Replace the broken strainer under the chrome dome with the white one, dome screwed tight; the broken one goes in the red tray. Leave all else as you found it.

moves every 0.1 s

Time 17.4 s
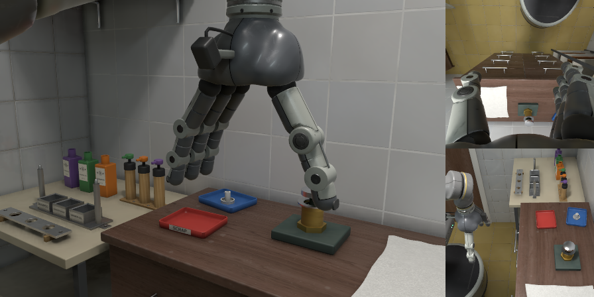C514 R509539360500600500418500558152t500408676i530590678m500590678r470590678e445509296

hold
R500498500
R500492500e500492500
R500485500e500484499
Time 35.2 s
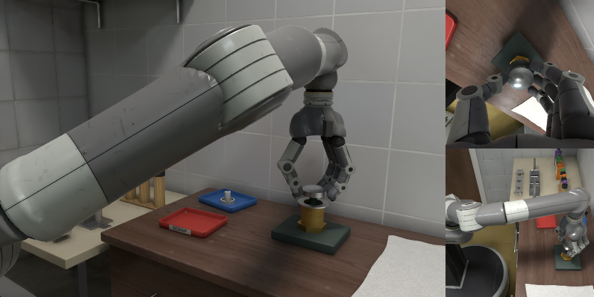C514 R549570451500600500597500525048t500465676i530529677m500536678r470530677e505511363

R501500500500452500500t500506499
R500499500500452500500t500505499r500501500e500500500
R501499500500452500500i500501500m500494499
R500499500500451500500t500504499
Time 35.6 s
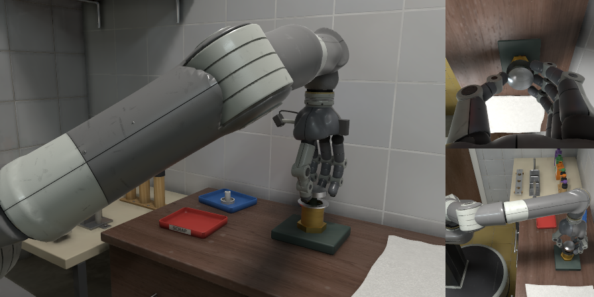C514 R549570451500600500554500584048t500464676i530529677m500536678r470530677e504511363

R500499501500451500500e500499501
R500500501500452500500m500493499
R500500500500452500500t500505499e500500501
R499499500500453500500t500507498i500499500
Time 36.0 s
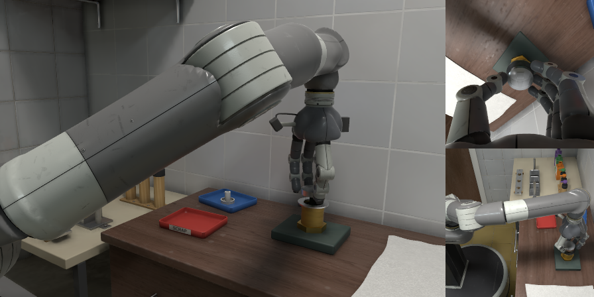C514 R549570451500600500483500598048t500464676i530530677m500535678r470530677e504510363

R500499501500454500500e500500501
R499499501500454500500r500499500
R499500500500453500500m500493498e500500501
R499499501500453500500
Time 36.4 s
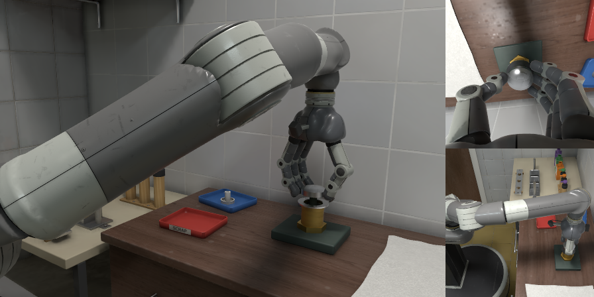C514 R549570451500600500422499563048t500464676i530529677m500535678r470530677e504510363

R499499501500453500500e500500501
R498499500500453499500t500504499m500495499
R498499500500454500500t500501500m500499500
R499499500500454500500t500499500i500501500m500501500r500501500e500500501
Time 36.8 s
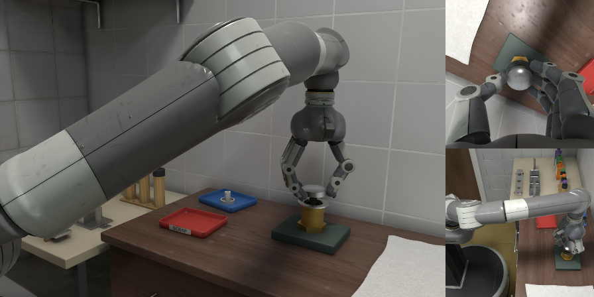C514 R549570451500600500400500496049t500463676i530529677m500535678r470530677e504509364

R499499500500468500500t500498500i500503500m500503500r500503500
R499500500500487500500t500497500i500504500m500504500r500505500
Rt500495500i500508500m500506500r500508500
Rt500494500i500510501m500504500r500508501
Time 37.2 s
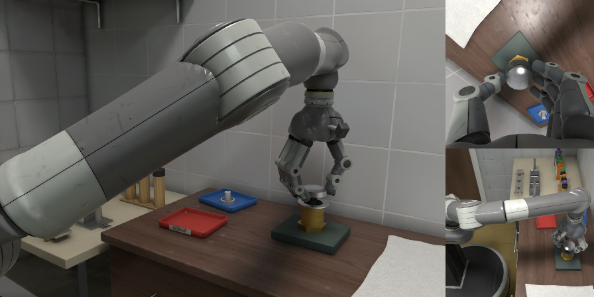C514 R549570451500600500403500476058t500459676i530534677m500540678r470536677e504510364

Rr500507501
R500499499500511500500t500498500
R500500499500530500500e501501500
R500500500500543500500i500501500
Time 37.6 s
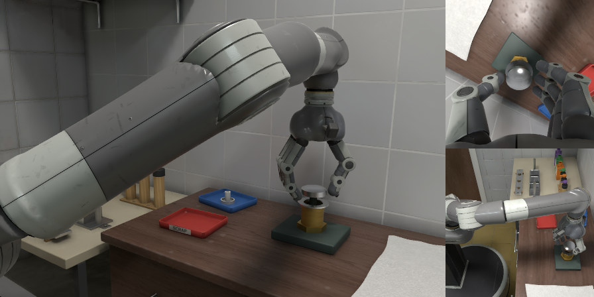C514 R549570451500600500400500506062t500456676i530540678m500541678r470541678e504510363

R500500500500546500500i500501500e501501500
R500499500500546500500
R500500500500547500500e501501500
R500500500500547500500
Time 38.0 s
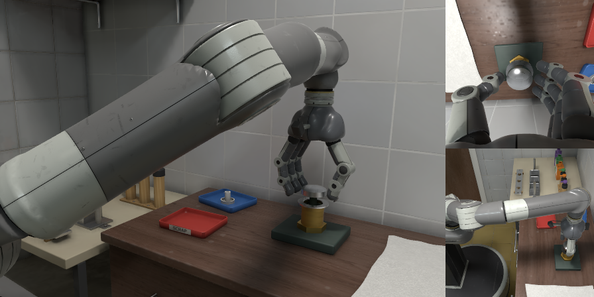C514 R549570451500600500429500570062t500456676i530541678m500541678r470541678e504510363

R500500500500546500500e501502500
R500500500500547500500
R500500500500548500500
R500499500500548500500e501501499
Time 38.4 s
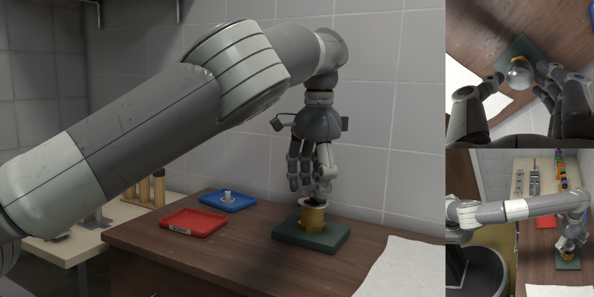C514 R549570451500600500494500600062t500456676i530541678m500541678r470541678e504510364

R499500500500548500500
R500501499500549500500e501502499
R500500500500548500500
R500499500501548500500e501502499
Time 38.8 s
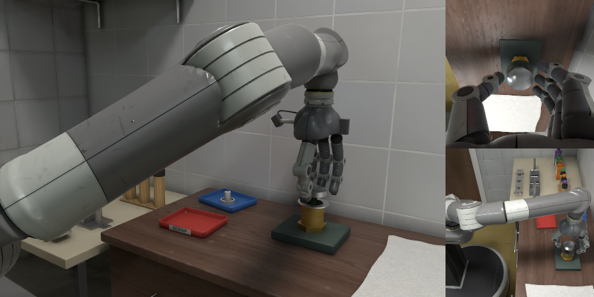C514 R549570451500600500564500577062t500456676i530541678m500541678r470541678e504511364

R500499500501548500500
R500500499500548500500e502502499
R500500500500549500500
R500500501500549500500
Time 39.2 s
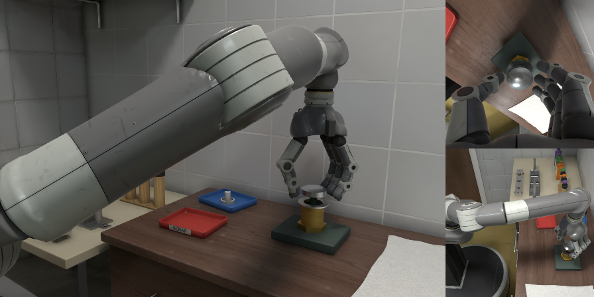C514 R549570451500600500599500513062t500456676i530541678m500541678r470541678e505511363

R500500500500548500500e501502500
R499500500500548500500
R500500499500548500500e502503499
R500500500500548500500
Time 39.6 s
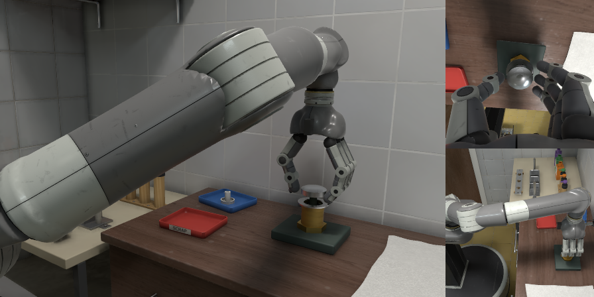C514 R549570451500600500582500442062t500456676i530541678m500541678r470541678e505512363

R500500500500548500500
R500500500500548500500e501502499
R499500500500548500500
R500501500500549500500e502503499
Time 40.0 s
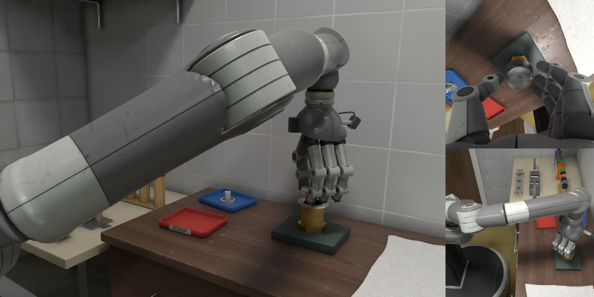C514 R549570451500600500520500402062t500456676i530541678m500541678r470541678e505512363

R500500500500549500500
R500500500500548500500e501503499
R500499500500548499500t500505500i500495500m500495500r500495500
R500499501500548500500e501503500
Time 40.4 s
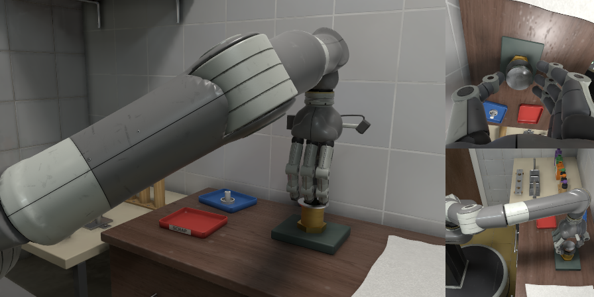C514 R549570451500600500448500415059t500458676i530539678m500539678r470539678e506513363

R500499500500545500500t500505500i500495500m500495500r500495500
R500501500500528500500t500505500i500495500m500495500r500495500
Rt500505500i500496500m500496500r500496500
Rt500502500i500499500m500499500r500499500
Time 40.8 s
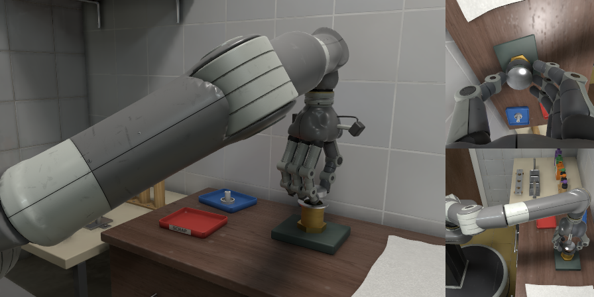C514 R549570451500600500422500437051t500461676i530534678m500535678r470534678e506514363

R500500500500496500500t500504499i500500499m500498499r500500499
R500500500500479500500t500507498i500499499m500497499r500499499e501500500
R500500500500461500500i500498499m500496499
R500500500500453500500t500508498i500497500m500495499r500497500e499498501
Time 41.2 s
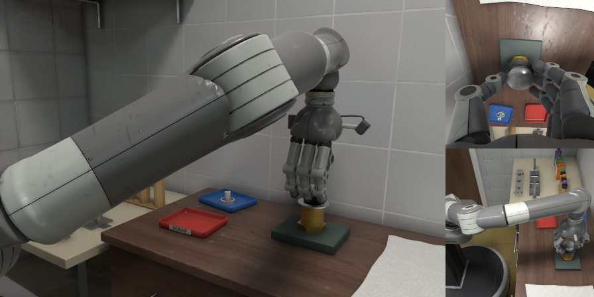C514 R549570451500600500453500411050t500463675i530533677m500536678r470533677e506513363

R499499499500451500500t500507499m500494499
R499499499500451500500e499499500
R499499499500452500500
R500499499500452500500
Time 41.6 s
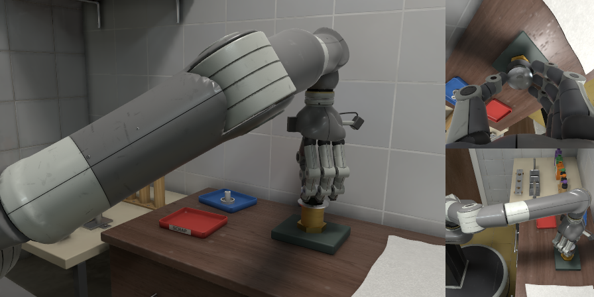C514 R549570451500600500526500404050t500463676i530531677m500536678r470531677e505513363

R500499500500451500500e499499499
R500500499500451500500t500508499i500499500m500493499r500499500
R500500499500452500500
R500499499500452500500m500492499e500500499
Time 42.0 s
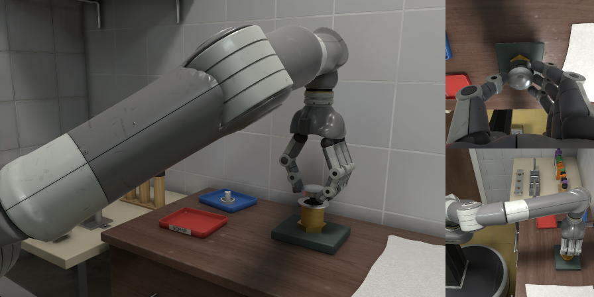C514 R549570451500600500585500447049t500464676i530530677m500536678r470530677e505511364

R500499500500451500500i500499500r500499500
R501500499500452500500m500491498r500499500
R500500500500452500500i500499500e499499499
R500500500500451500500
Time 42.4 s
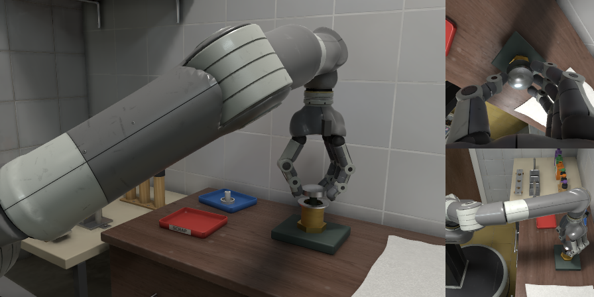C514 R549570451500600500598500520049t500464676i530530677m500536678r470529677e504511363

R500500500500451500500t500506499m500493499e500500500
R500499500500452500500
R500500500500452501500t500505499i500501500r500501500e500500500
R500500501500452500500
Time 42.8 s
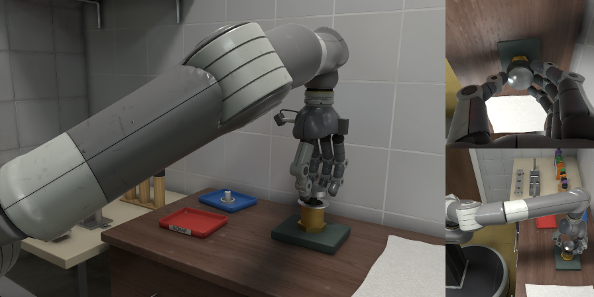C514 R549570451500600500559500581050t500464676i530529677m500537678r470529677e504511363

R500500501500452500500m500493499e500500501
R500500500500451500500m500492499
R500500500500451500500e500500501
R499500501500453500500t500506498i500499500r500499500
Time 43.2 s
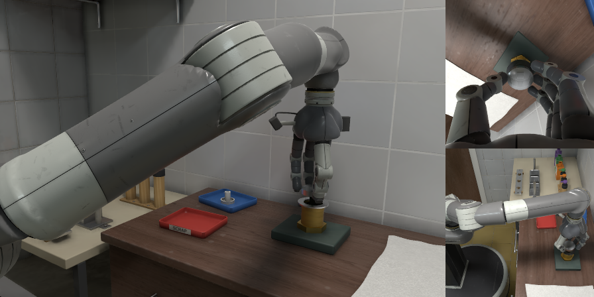C514 R549570451500600501488499599050t500464676i530530677m500536679r470530677e504510363

R499500501500453500500
R499500500499453500500e500500501
R499500500499454500500t500508498m500492498
R499500500500454500500
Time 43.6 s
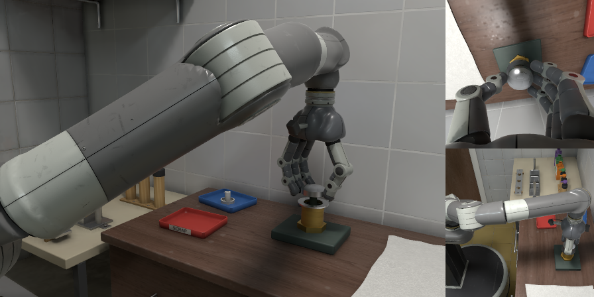C514 R549570451500600500426500567049t500463676i530529677m500536678r470529677e504510364

R499499500500453500500e500500500
R499499500500454500500t500506499m500493499
R499500500500454500500t500502500m500497500
R498499500500453500500t500499500i500501500m500501500r500501500e500501500
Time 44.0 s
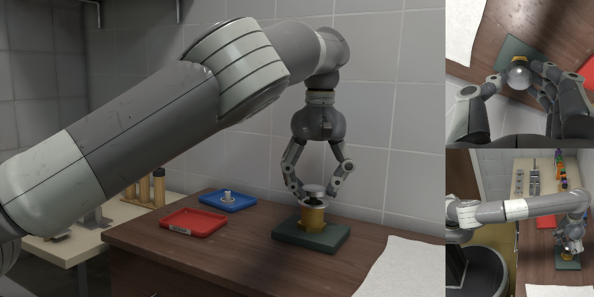C514 R549570451500600500400500502050t500462676i530529677m500536679r470529677e503509364

R499500500500462500500t500498500i500502500m500502500r500502500
R500500500500481500500t500498500i500504500m500504500r500504500
Rt500497500i500505500m500505500r500505500
Rt500494500i500509501r500510501
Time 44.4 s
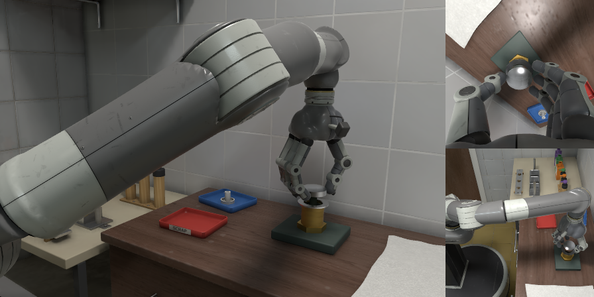C514 R549570451500600500403500476057t500459676i530533677m500540679r470533677e504510364

R500500499t500494500i500508501
R500500499500506500500t500497500i500507501
R500500500500524500500r500503500
R500500500500540500500t500501500i500502500e501501500
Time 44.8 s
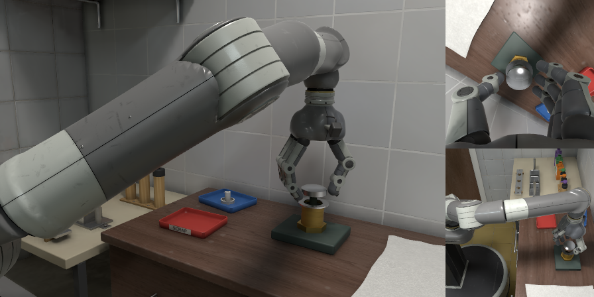C514 R549570451500600500400500500063t500456676i530541678m500541678r470541678e503509364

R500500500500546500500
R500500500500547500500e501501500
R500500500500547500500
R500500500500546500500e501501500
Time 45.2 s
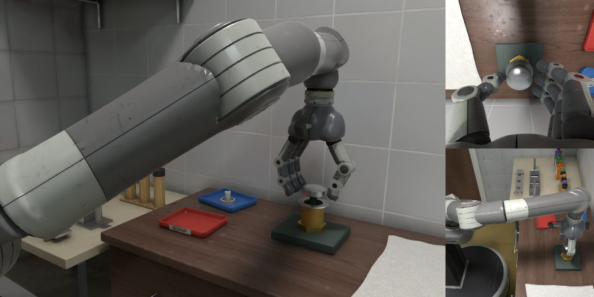C514 R549570451500600500425500566062t500456676i530541678m500541678r470541678e504510363

R500500500500546500500
R500500500500547500500e501502500
R499500500500548500500
R500500499500548500500e501501500
